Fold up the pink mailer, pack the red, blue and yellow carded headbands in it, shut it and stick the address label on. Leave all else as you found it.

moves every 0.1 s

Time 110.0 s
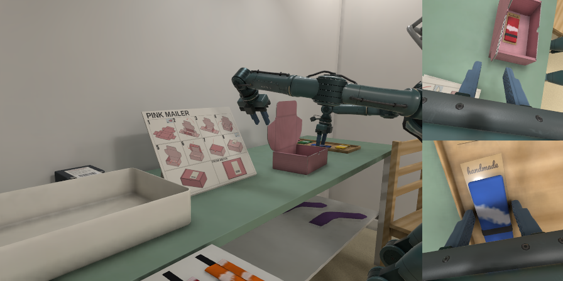C510 R662578672490599509568500573061e729521623 L555529541542577549577498436036e592498469

hold
R500500500500500500495
hold
R500500500500500500495
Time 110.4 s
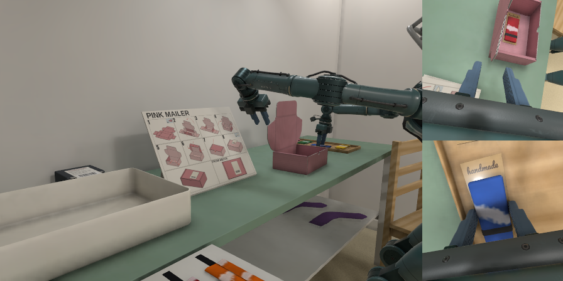C510 R662578672490599509568500573051e729521623 L555530541542577549577498436036e592498469

hold
hold
R500498500500500500495
R500489500500500500495
R500481500500500500504
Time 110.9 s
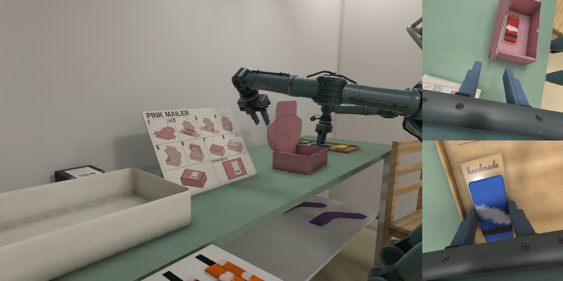C510 R662576672490599509568500573049e729521623 L555530541542577549577498436036e592498469

R500485500
hold
R500500500
hold
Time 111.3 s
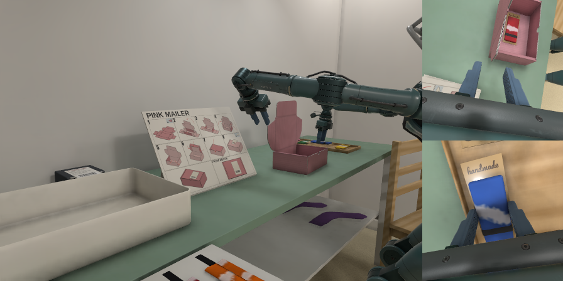C510 R662573672490599509568500573049e729519623 L555530541542577549577498436036e592498469

R500497500
R500483500
R499468499
R498461497
